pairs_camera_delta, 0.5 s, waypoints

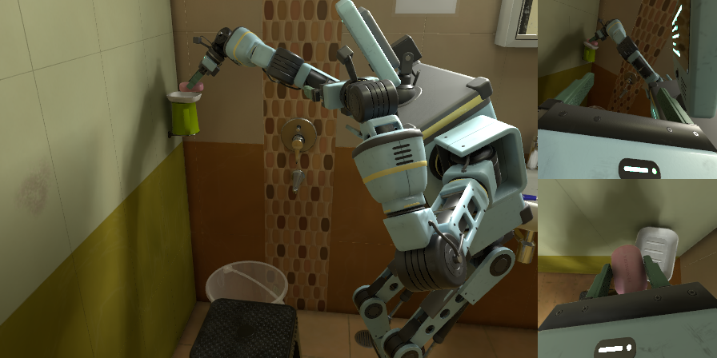R -287 -351 1646, -68 69 24, -9 -40 91, 55. L 146 -209 1011, -22 -32 92, 97 -20 16, 110. Camera 1480, -1 -92 -39

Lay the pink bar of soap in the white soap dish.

R: position x=-38 y=+8 z=+60 rotation rx=+0.2 ry=-0.3 rz=+0.2 grip=-3 | L: position x=+1 y=+0 z=+0 rotation rx=-0.1 ry=-0.1 rz=+0.0
